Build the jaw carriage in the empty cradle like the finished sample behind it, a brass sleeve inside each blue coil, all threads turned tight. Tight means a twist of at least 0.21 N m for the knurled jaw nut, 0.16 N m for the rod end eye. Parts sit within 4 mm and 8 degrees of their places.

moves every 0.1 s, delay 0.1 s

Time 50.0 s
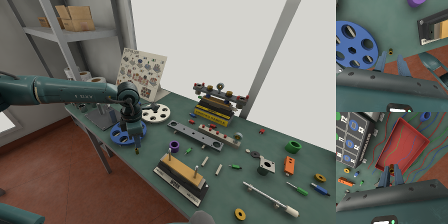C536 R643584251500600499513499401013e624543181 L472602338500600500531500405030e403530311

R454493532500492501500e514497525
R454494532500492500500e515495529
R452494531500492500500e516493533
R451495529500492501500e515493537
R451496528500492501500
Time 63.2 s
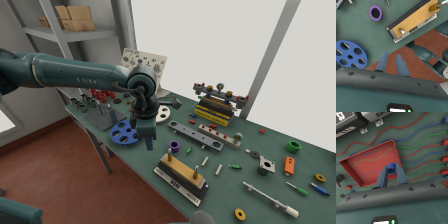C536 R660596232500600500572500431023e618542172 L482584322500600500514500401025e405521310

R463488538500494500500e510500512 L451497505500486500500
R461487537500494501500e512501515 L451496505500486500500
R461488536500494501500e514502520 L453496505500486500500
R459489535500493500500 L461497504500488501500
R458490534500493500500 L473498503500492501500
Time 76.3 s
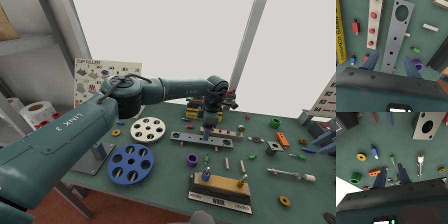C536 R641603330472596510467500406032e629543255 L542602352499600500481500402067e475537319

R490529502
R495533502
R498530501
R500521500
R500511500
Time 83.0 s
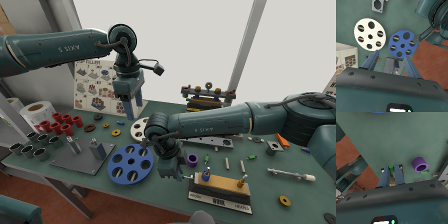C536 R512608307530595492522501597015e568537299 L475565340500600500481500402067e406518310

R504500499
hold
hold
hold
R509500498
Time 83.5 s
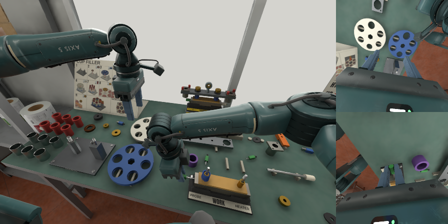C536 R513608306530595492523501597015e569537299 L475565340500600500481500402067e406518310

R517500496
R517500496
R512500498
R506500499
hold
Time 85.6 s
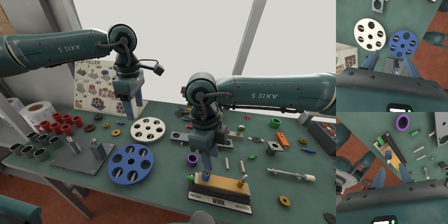C536 R538581304521595479567501574039e594523289 L476565340500600500481500402067e407518310

R536487499500531500500 L521512504
R537490500500531500500 L534518506
R537492500500530500500 L541522507
R536494500500530500500e530499473 L544524508
R536496500500531500500e528497471 L545525508
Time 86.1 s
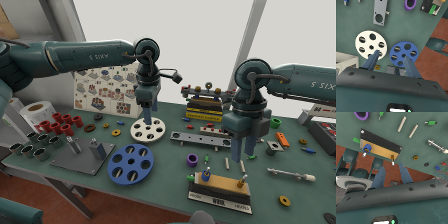C536 R556576304508595471595501531039e612523275 L493575343500600500481500402067e422520318

R536498501500530500500e526501471 L545525508
R536499501500530500500e524504471 L545525508
R536501501500530500500 L544524508
R536503501500530500500 L544524507
R536506502500530500500 L545525508
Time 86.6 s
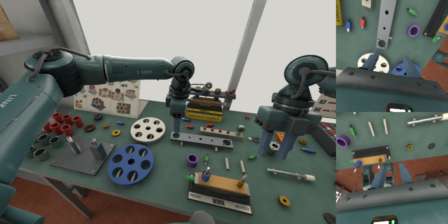C536 R575577304492595472597501475039e625525260 L517588347500600499481499402067e445527323

R536508502500530500500 L545525508
R536510502500530500500 L543524508
R537511502500530500500 L541523508
R537513503500531500500 L534519506
R537515503500531500500 L525514504
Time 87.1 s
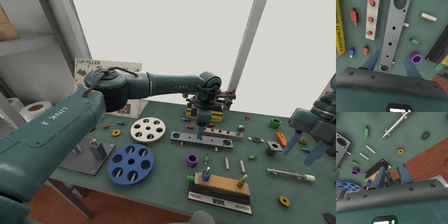C536 R594582306477595480568501427039e632530245 L539600351500600499481499402067e470536321

R537517503500530500500 L513507503
R537518503500530500500
R537521503500530500500
R537524503500530500500e503504485
R538525504500530500500
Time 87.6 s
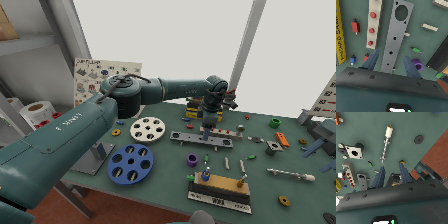C536 R616594307470595496513500401039e635534235 L542602351500600500481500402067e474537319

R537523504500529500500
R532520502500525500500
R525515502500519500500
R514508502500511499500
R505503501500504499500
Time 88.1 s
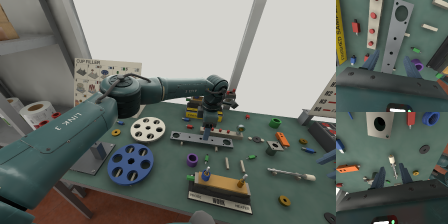C536 R629602308471595506479500402039e635536231 L542601351500600500481500402067e474537319

hold
R500500500500500500500
hold
R499500500
hold
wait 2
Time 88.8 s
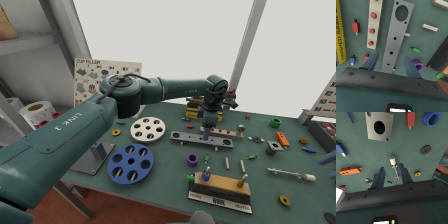C536 R629602308471596507478500402039e635536231 L542602351500600500481500402067e474537319

R494507500
R489515501
R490523501
R494528500
R498525500
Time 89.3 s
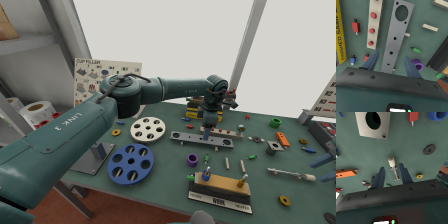C536 R625610308471596507478500402039e635538232 L542602351500600500481500402067e474537319

R500518500
R500509500
hold
hold
hold
R500500501500500500462
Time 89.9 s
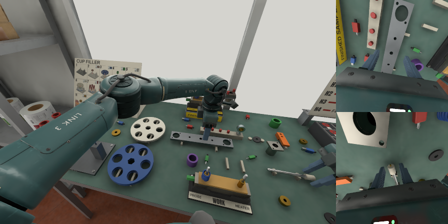C536 R625615308471596507478500402039e635539233 L542602351500600500481500402067e474537319

hold
R500500500
hold
hold
hold
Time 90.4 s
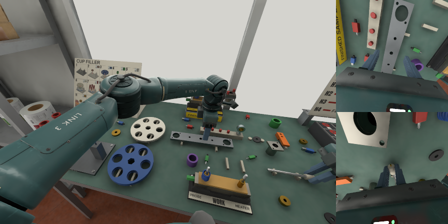C536 R625615308471596507478500402017e635539234 L542602351500600500481500402067e474537319

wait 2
R499486500
R496471500
R483462498
R470460497
R461461497
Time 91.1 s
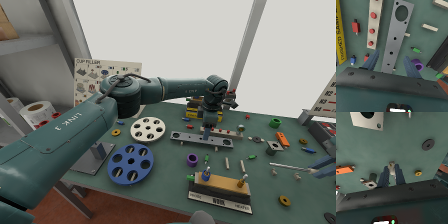C536 R616599308472596507478501402017e636537230 L542602352500600500481500402067e474537319

R459464496499500501500
R463470497e499489503
R472477498e499490504
R484487499e500496501
R494495499
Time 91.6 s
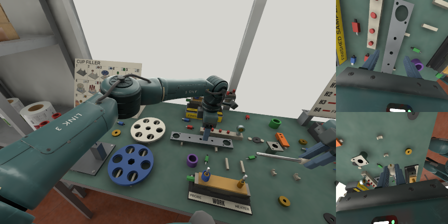C536 R602588307471596506478500403017e636534230 L542602351500600500481500402067e474538319

hold
R500500500
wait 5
R498509492
R496518483
R494525476
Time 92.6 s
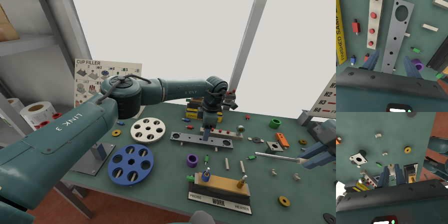C536 R601591304471596506478500402017e636535227 L542603351500600500481500402067e474538319

R493528474
R493531472499500501500
R493529473
R494525476
R495519482
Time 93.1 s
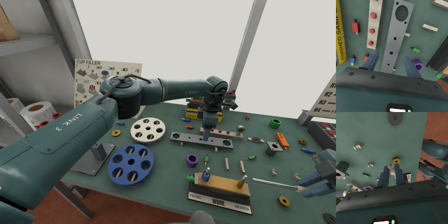C536 R597606289470595506478499402017e636539216 L542603351500600500481500402067e474538319

R495511490
R495504497
R495500501
R494499502
hold
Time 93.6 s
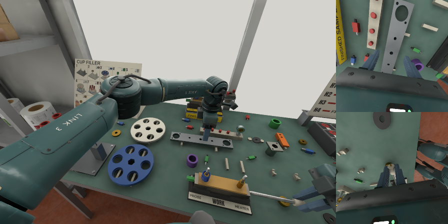C536 R595609287470595506478499403017e636540215 L542603351500600500481500402067e474538319

R498500501
hold
R500500500
R498500500
R489500502
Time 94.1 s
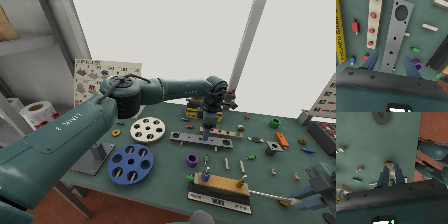C536 R593609288470595506478499403017e636540216 L542603351500600500481500402067e474538319

R479500505
R472500507
R468500507
R468500507
R468500507e498495528 Le500500499
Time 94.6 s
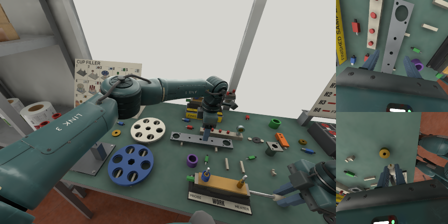C536 R580609291470595506478499403017e636540226 L542603351500600500481500402067e474538319

R468500507e496494530
R470500507e495495530
R477501505
R485501503
R493501501
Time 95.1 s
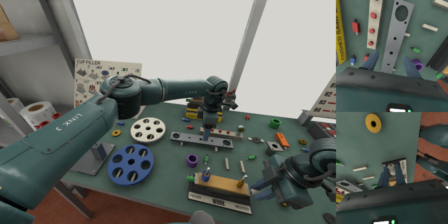C536 R566609294470595506478499403017e634537239 L542602351500600500481500402067e474538319

hold
hold
hold
R500501500500500500512
hold
hold
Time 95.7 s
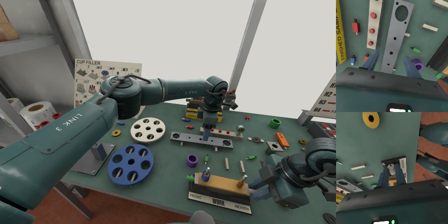C536 R565609294470595506478499403028e634537240 L542602351500600500481500402067e474538319

hold
hold
hold
hold
R501488499
R504475496500497500515
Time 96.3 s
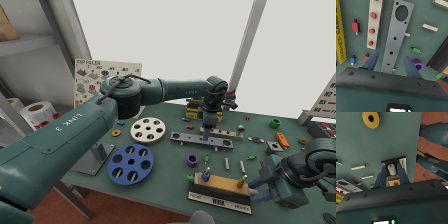C536 R566608294470595506478499403029e634537239 L542602351500600500481500402067e474538319

R513468487500490498500
R522470476500483497500
R531478469500477496500
R537486467500473495500
R540491468500471494500
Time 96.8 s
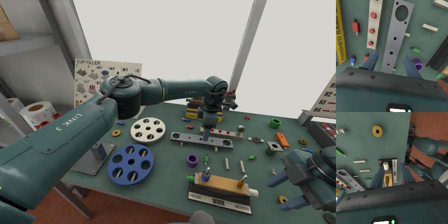C536 R579594282475597498510500400044e636536222 L542602351500600500481500402067e474538319

R541494473501470494500
R542496478502470495500
R543498483502471495500
R544501488502471495500
R544503493503471495500
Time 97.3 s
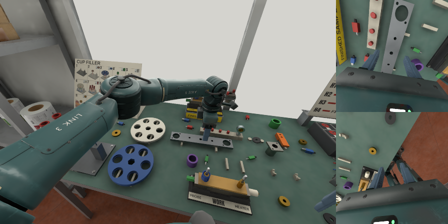C536 R598592271486599491555501417044e634540206 L542602351500600500481500402067e474538319

R545505499504470496500e496506486
R546508503504470496500e497505491
R546510508504471496500e498503497
R546511513505471497500e500501502
R546513518505471497500
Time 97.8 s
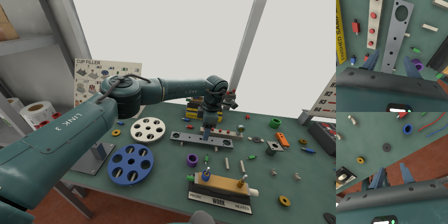C536 R625596273496600494592501461044e633542202 L542602352500600500481500402067e474538319

R545515520505472497500
R537513518504477498500
R527510514503483499500
R515505509502490499500
R506502504
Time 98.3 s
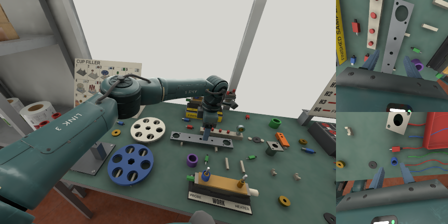C536 R642602281499600499600501496044e635540207 L542602351500600500481500402067e474538319

hold
hold
hold
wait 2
R498507495
R497515491
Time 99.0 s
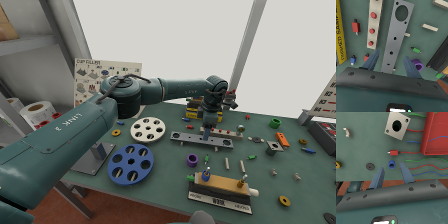C536 R642602281500600500600500497044e635540207 L542602351500600500481500402067e474538319

R497523492
R499527496
R500524498500499500500
R500517499
R500508500
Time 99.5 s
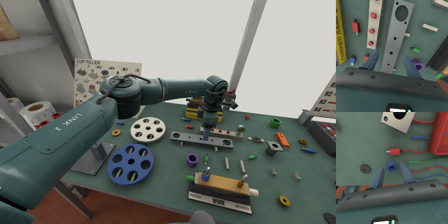C536 R641615278500600500600500498044e634541206 L542602351500600500481500402067e474538319

hold
R500500500
hold
R500500500500500500460
R500500500500500500460
R500500500500500500461
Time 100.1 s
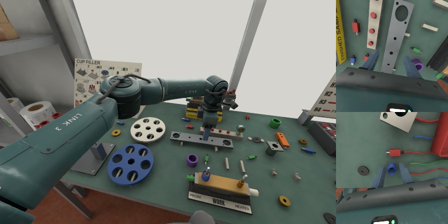C536 R641615278500600500600500498031e634541206 L542602351500600500481500402067e474538319

hold
hold
hold
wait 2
R500488500
R499474500
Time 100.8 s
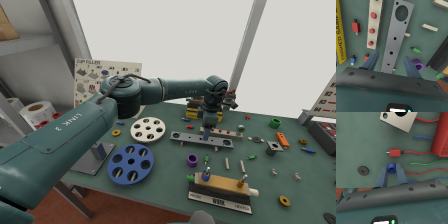C536 R641612278500600500600500498023e634541206 L542602351500600500481500402067e474538319

R495462502500499500500
R489457503500496500500
R475465508500491500500
R461477513500486500500
R453486515499483500500
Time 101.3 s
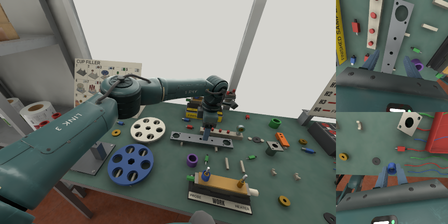C536 R631596282500600500599500510023e635540207 L542602352500600500481500402067e474538319

R451490516500483501500
R451492516500483501500
R451492516500483501500
R451491516500483500500
R451491516500482500500e498483538
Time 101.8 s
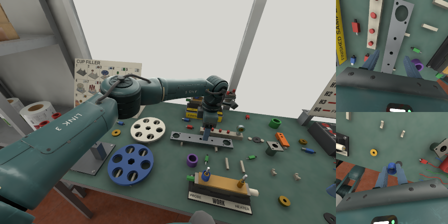C536 R603590291500600500590500544023e636537222 L542602351500600500481500402067e474538319

R451491516500482500500e496480541
R451490516500483500500e493481543
R451491515500483501500e489486545
R451491516500483501500e486485545
R451491516500483501500
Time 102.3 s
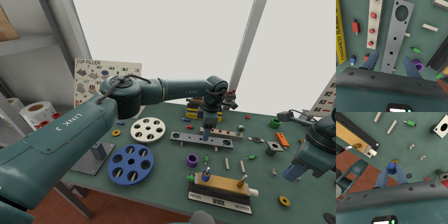C536 R579586299500600499573501568023e632528245 L542602351500600500481500402067e474538319

R453491516500483500500
R461493513500486500500
R470495509500489500500
R483497505500494501500
hold
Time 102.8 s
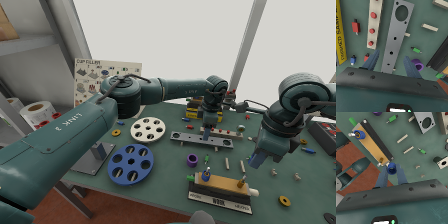C536 R561583305500600499556501583023e623523262 L542602351500600500481500402067e474538319

hold
R501499500500500500500
hold
hold
R500500500
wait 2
R493501490
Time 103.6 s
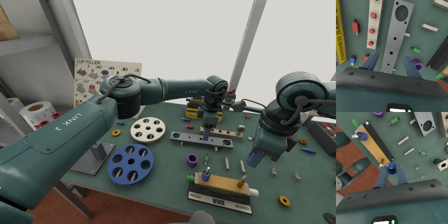C536 R561582305499600499556501583023e623523262 L542602351500600500481500402067e474538319

R486503481
R485510480
R489517485 L500501500
R495523492 L496507501
R498531495e500510504 L493515501
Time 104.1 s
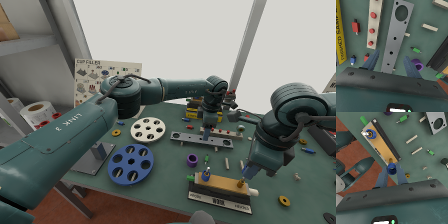C536 R555589297500600499556501583023e622525264 L542603352500600500481500402067e474538320

R500525500 L493522502
R500520500501500500500 L496525500
R500517500 L498523500
R500514500 L500516500
R500508501 L500508500
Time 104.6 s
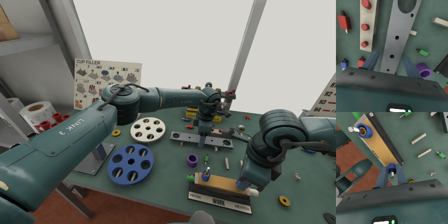C536 R555600297499600500556501583023e622530265 L540615352500600500481500402067e473544320

hold
hold
hold
R500501500500500500512 L500500500500500500460
L500500500500500500460
L500500500500500500460
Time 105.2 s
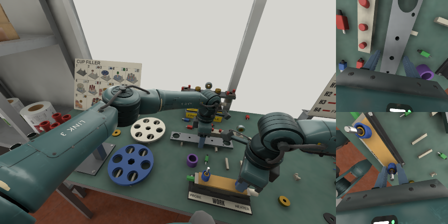C536 R555600297499600500556500583035e622530265 L539615352500600500481500402049e473544320

L500500500500500500460
L500500500500500500460
L500500500500500500490
L500500500500500500490
L500500500500500500490
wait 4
R500487500
R501473500
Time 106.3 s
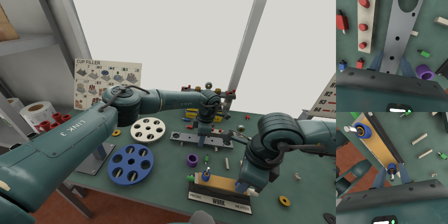C536 R555600297499600500556501583035e622529265 L539615352500600500481500402046e473544320

R504460499500501500500
R509456498500504500500 L501497500
R526468496500512500500e513488472 L501486499
R543485495500519500500 L502472496
R552495493500522500500 L505462483500501500500e495473502
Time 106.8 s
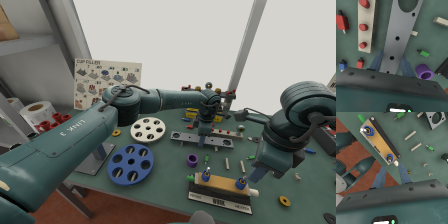C536 R563582296499600500565500576035e628524252 L540612351500600500481500402046e472541320

R553499493500523500500 L509459468500502500500
R553500493500523500500 L511460460500502500500
R553500493500523500500 L512461458500502500500
R553501494499523499500 L512462457
R551501494499522499500 L512463458499502500500
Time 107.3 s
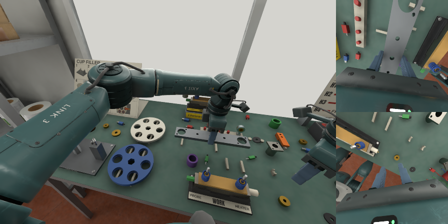C536 R591581292499600501591501542035e635531229 L544591334500600501478501402046e470527320

R542500495500518500500 L510469465
R530500496500513500500 L508476473
R516500498500507499500 L505486485500501500500
L501495494
hold
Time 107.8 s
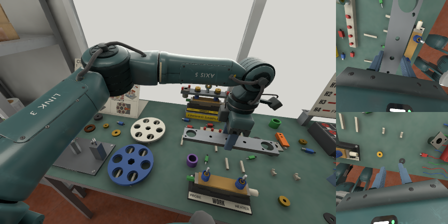C536 R607581290500600500598500518035e636534221 L548579319500600500476500403046e473521318

L500499500
hold
hold
hold
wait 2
L497502489
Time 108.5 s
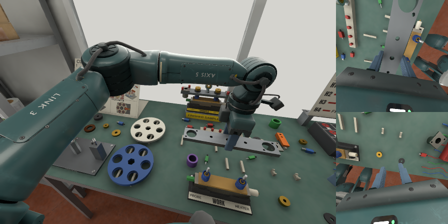C536 R607581290500600500598500519035e636534221 L548579319500600500476500403046e473521318

L494506476500499500500
L492509466
L491509463
L491509467
L493507474
